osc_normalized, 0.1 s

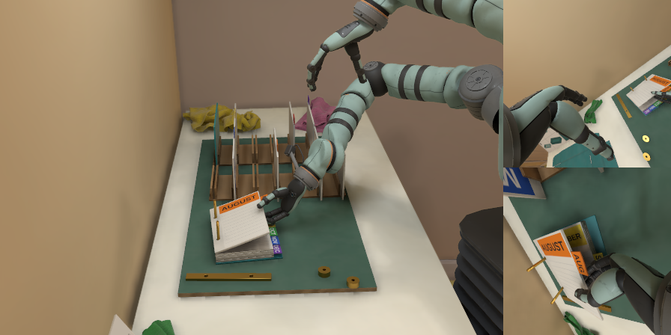R 592 -283 83, 95 30 -2, -1 -2 -100, 13, tips 13 27 104, 20 53 105, 6 52 105. L 484 -98 444, 0 0 -100, -100 0 0, 81, tips 13 10 103, 18 -89 104, 3 -90 105. Base. Camera 875 928 800, -19 -88 -44, -97 23 -3

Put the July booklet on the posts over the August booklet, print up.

[-0.092, 0.012, 0.007, 0.003, 0.004, -0.001, 0.32, 0.000, 0.005, 0.008, 0.001, -0.009, 0.005, 0.000, 0.000, 0.000, 0.000, 0.000, 0.000, 0.000, 0.000, 0.000, -1.00, 0.000, 0.000, 0.000, 0.000, 0.000, 0.000, 0.000, 0.000, 0.000, 0.000, 0.000, 0.000]
